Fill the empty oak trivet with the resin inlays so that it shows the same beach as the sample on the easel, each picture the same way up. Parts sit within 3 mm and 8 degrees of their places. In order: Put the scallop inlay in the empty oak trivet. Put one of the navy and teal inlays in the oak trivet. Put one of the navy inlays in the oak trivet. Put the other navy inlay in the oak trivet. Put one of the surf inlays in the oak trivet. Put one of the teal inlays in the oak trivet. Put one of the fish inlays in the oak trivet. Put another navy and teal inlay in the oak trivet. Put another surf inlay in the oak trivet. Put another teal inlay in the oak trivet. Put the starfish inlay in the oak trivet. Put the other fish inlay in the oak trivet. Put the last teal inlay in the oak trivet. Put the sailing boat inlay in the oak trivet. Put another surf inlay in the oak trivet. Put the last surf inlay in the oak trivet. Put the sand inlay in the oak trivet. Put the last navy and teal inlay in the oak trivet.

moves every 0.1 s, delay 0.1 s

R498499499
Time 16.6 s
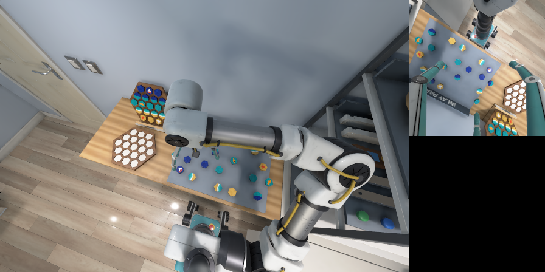C561 R492638309500600500403500525175t500404700i583548700m417548700e576582279

B500503500
B498509499
B497519497
B495530495
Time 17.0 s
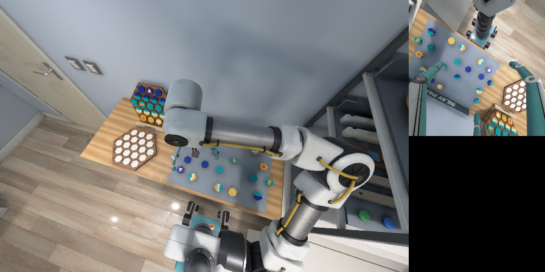C561 R490638309499600500403499525175t500404700i583548700m417548700e573582280

B494540493
R493500501 B492547492
B492554492
B491560491
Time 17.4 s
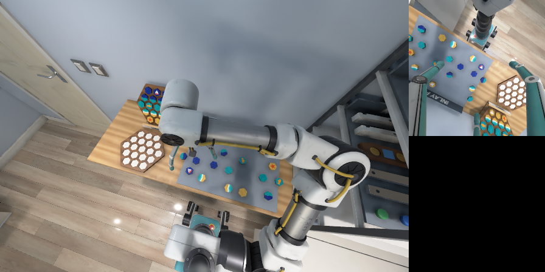C561 R489638310500600500403500525175t500404700i583548700m417548700e574582280

B490564490
B489568489
B489570489
B489571488
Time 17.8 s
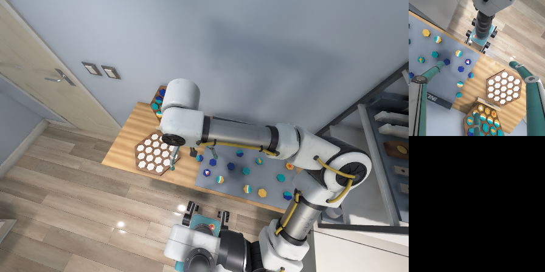C561 R490638310500600500403500525175t500404700i583548700m417548700e574582280

B489570489
B489569489
B490565490
B491560490
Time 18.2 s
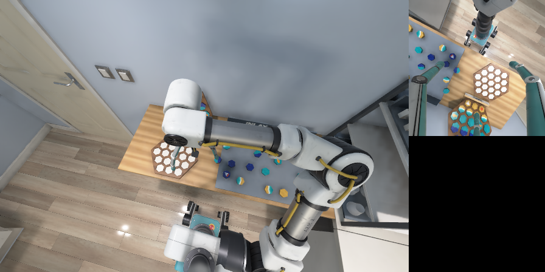C561 R492638309500600500403500525175t500404700i583548700m417548700e579582279

B491553492
B492545493
B494537494
B496529495
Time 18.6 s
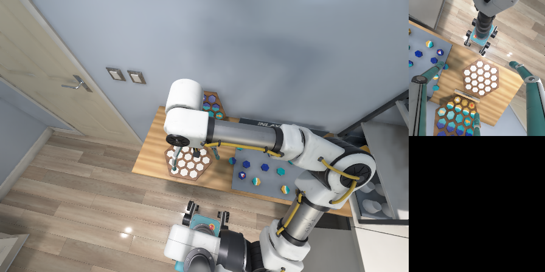C561 R493638309500600500403500525175t500404700i583548700m417548700e579582279

B497519497
B498509499
hold
hold
